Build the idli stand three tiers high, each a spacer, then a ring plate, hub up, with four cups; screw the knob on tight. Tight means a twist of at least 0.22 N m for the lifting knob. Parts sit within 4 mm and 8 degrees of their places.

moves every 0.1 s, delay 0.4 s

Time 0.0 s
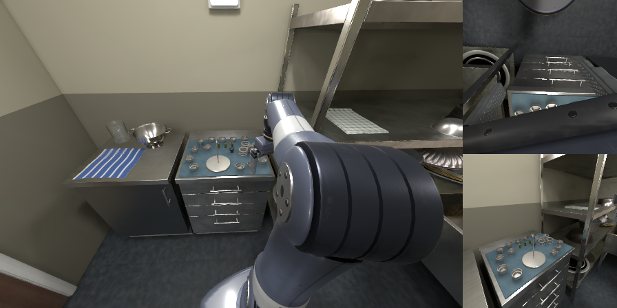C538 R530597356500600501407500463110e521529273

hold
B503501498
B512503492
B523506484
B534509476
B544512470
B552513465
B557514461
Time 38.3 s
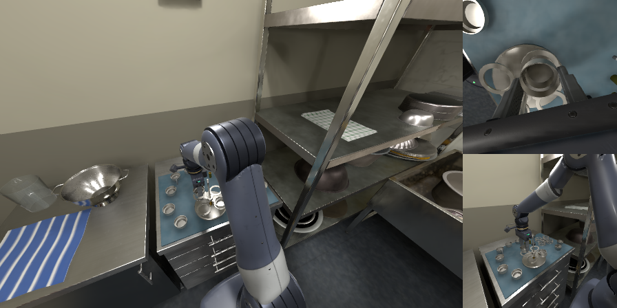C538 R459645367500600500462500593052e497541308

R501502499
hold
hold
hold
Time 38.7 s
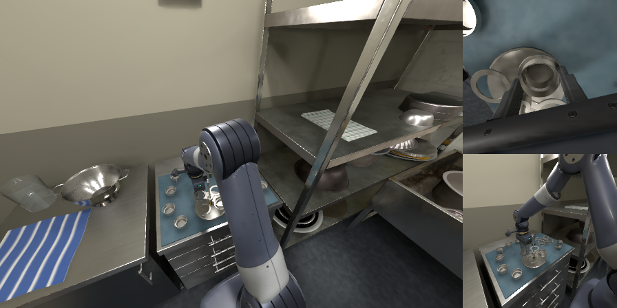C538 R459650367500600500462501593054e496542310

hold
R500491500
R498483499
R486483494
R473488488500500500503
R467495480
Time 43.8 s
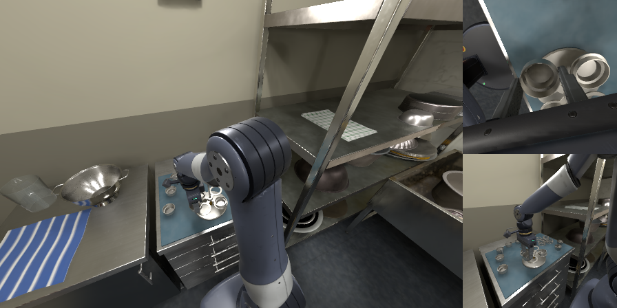C538 R461642347500600500462500593052e503534293

hold
hold
R501505499
R501510499
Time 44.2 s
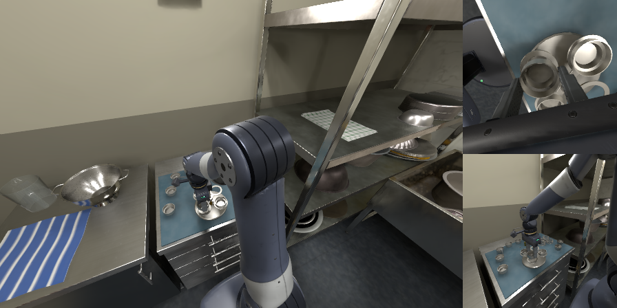C538 R466644349500600500462500593052e504534295

R501512499
R501510500
R501507500
R501505500500500500510
hold
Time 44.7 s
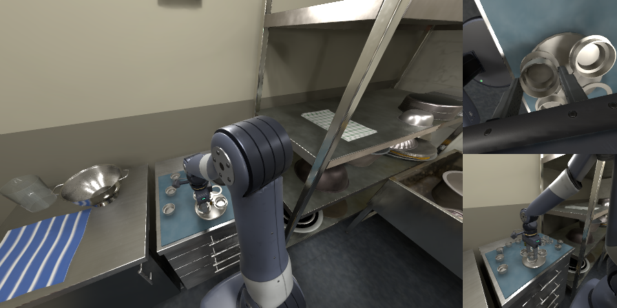C538 R466647349500600500462500593052e504535296

hold
hold
hold
hold
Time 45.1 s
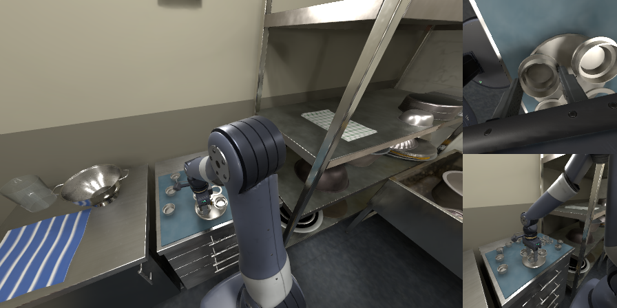C538 R466650349500600500462500593058e502536298

R498490500
R494482500
R483482501500502500500
R475489506500504500500
R477497523500506500500
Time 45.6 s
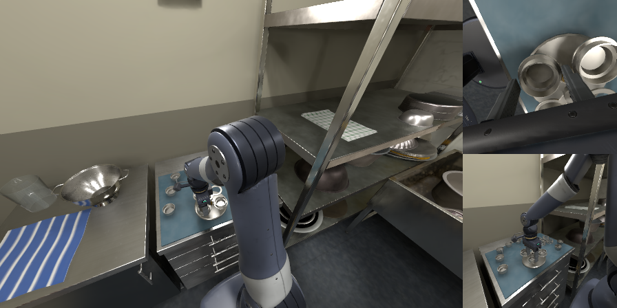C538 R466649349500600500462501593062e503535297

R485503540500508500503
R492502551500508501500
R496497553500508501500
R499493552501508501500
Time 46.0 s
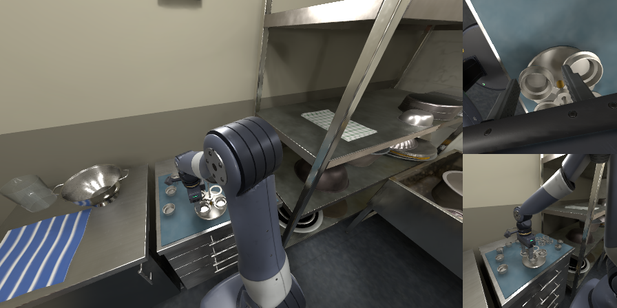C537 R457644354501600500467500594062e499537299

R500492552501508501500
R500492552500507501500
R500492554500507502503
R500494553500506503500
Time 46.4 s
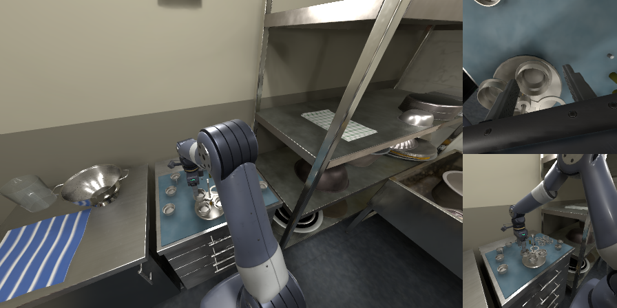C538 R454644373500600499478501598065e495543310

R500496553501505504500
R500501551501504505500
R499507551500504506500
R499519543500503507500
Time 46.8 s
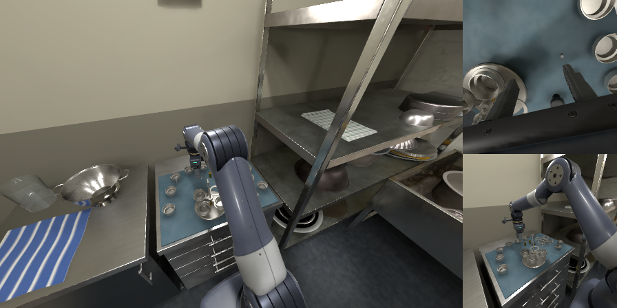C538 R454640400497600499490501599068e492556328

R499528533500502508500
R499527519501501506500
R500521507501500503500
R500510501
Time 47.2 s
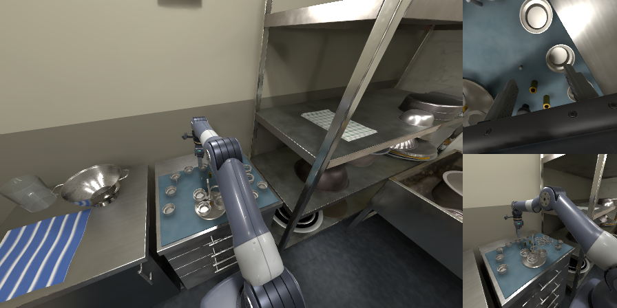C538 R453644421489599499495501600068e492575344

hold
R500499499
hold
R500500499
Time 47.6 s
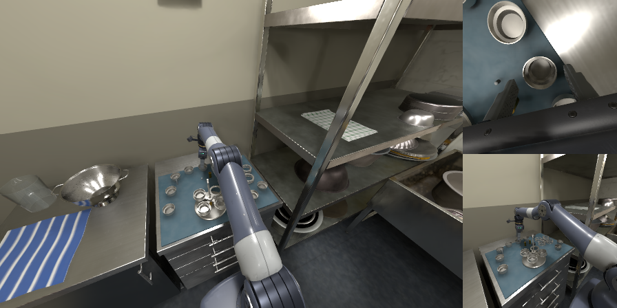C538 R453653426483599499496501600068e492583348

R500506499
R500512499500500500497
R500514499
R500512499
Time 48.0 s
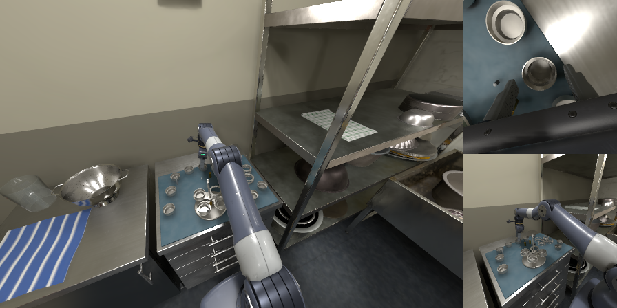C538 R453654426483599499496500600068e492583348

R500506499
hold
hold
R501499499500500500478
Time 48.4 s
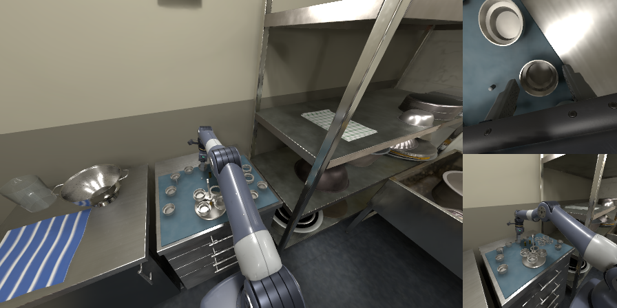C538 R453659426483599499496501600065e492585349

R501499499
hold
hold
hold
hold
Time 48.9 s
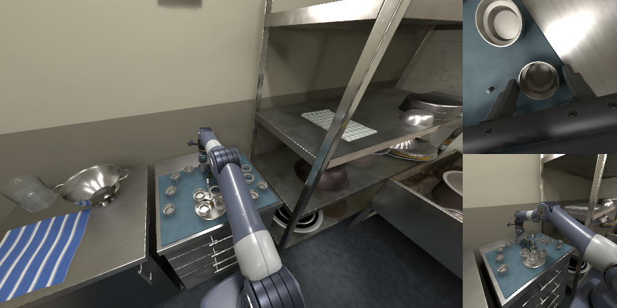C538 R453660426483599499496501600057e492585349

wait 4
R504487497
R508475494
R520469485500498501500
R530471475500496501500
R535475466500496500500
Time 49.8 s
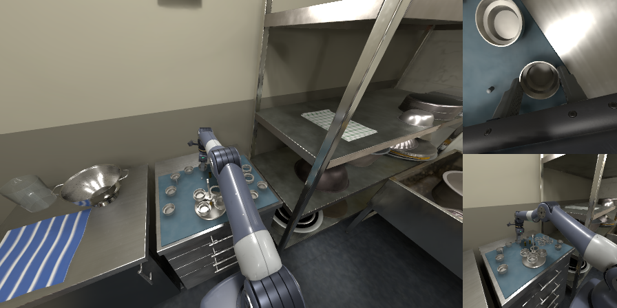C538 R453659426483599499496501600052e492584348

R533481460500495499500
R528486457500495499500
R524488454499496500500
R520490450499495500500
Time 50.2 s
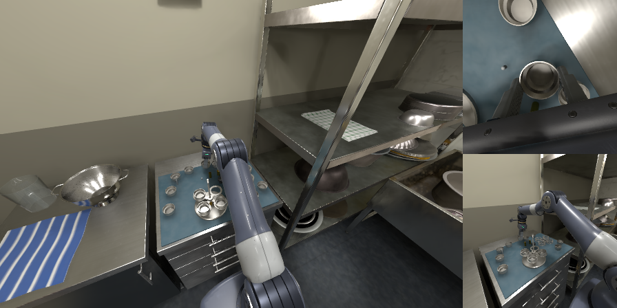C538 R462647418482598499492500600052e499565339

R515493449499495500500
R509497449499496500500
R504500452499497500500
R500504466500498500500
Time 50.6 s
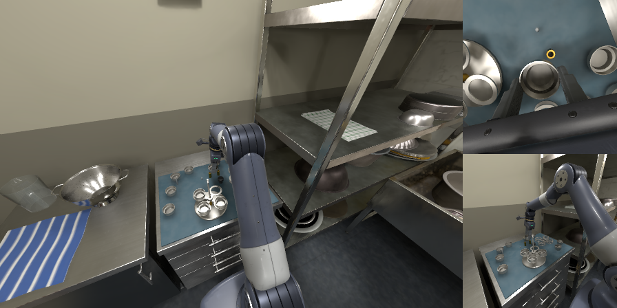C538 R474641399483598498485500599052e506548324

R499507479500498500500
R499506491
hold
hold
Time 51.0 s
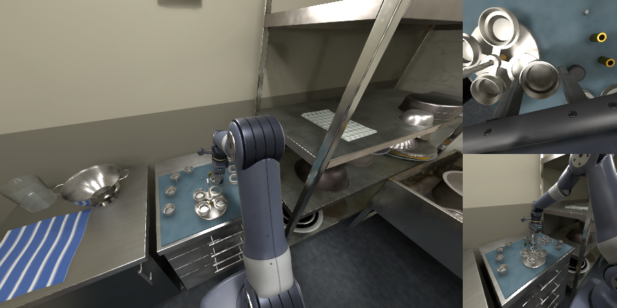C538 R477641378483598497480500598052e509539311

R501499499
R501500499
R501505500
R501510500
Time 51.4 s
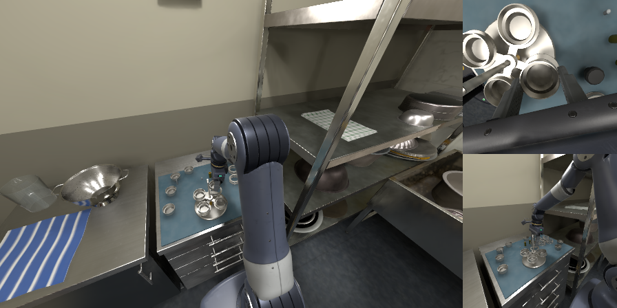C538 R477643375483598496478500598052e508539310

R501514499
R501514499
R500510499
R500506500500500500511
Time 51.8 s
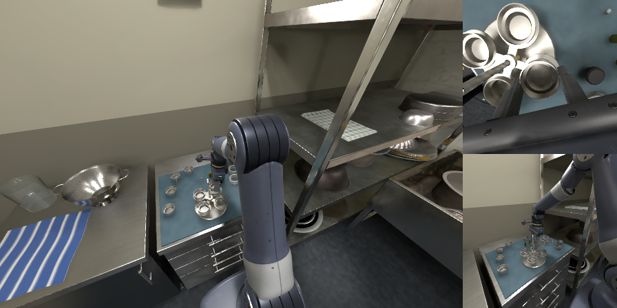C538 R477645375483598496478500598052e508540311

hold
R501500499
hold
hold
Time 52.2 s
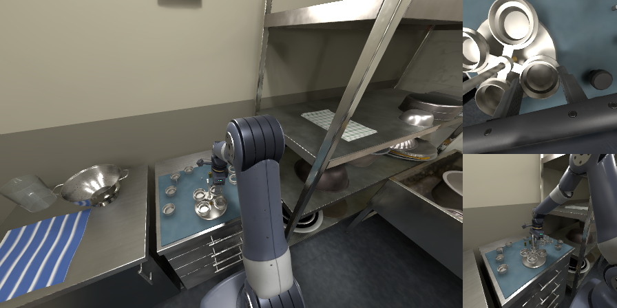C538 R477650375483598496479500598052e507541313

hold
R501491500
R501483503500501501496
R500482516499505506500
